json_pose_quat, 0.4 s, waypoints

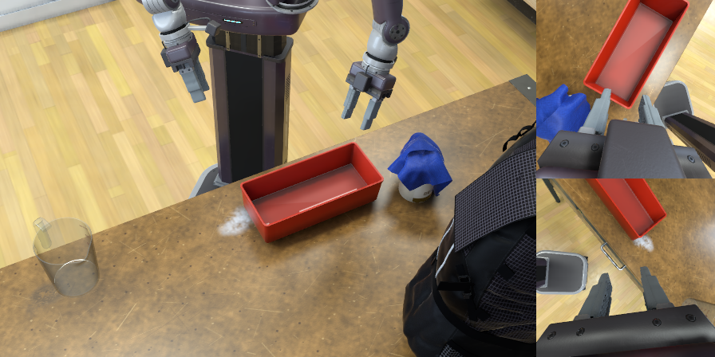R 369 76 1175, 21 42 -88, 91 24 33, 45. L 274 418 1110, 42 -14 -90, -42 -90 -6, 45. Camera 1429 597 2260, -61 -21 -76, -32 95 0
{"right": {"position": [0.369, 0.076, 1.175], "rotation": [0.038, -0.567, -0.788, -0.237], "gripper": 0.045}, "left": {"position": [0.274, 0.418, 1.110], "rotation": [0.021, 0.949, -0.219, 0.227], "gripper": 0.045}}

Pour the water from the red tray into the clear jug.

{"right": {"position": [0.394, -0.071, 1.181], "rotation": [-0.062, -0.590, -0.782, -0.192]}, "left": {"position": [0.306, 0.351, 1.078], "rotation": [0.049, 0.915, -0.326, 0.234]}}
